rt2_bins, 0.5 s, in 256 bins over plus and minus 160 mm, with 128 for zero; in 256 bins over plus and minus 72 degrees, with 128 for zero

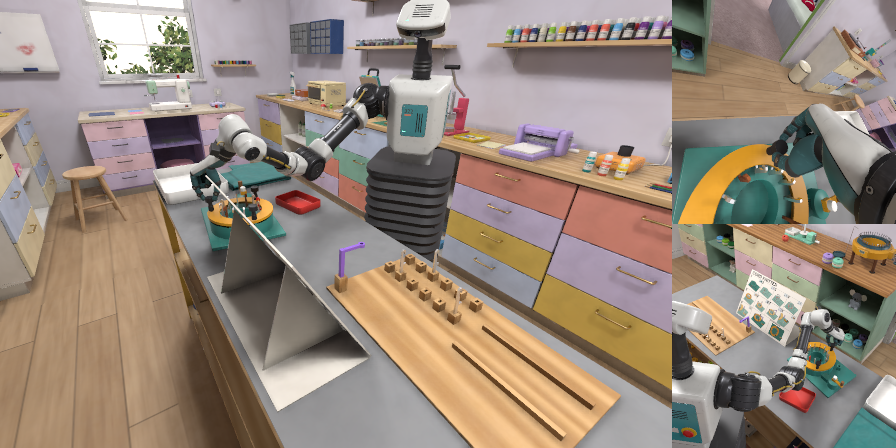R 560 -528 120, 0 0 -100, 26 -97 0, 10, tips 15 29 124, 15 64 125, 7 44 69, -10 40 61, -21 39 55. Base. Camera 1279 151 504, -83 -31 -46, -35 94 1

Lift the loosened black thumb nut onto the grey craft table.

0 127 127 129 128 128 224 255 128 133 126 129 124 126 128 128 124 128 129 126 128 129 125 128 128 128
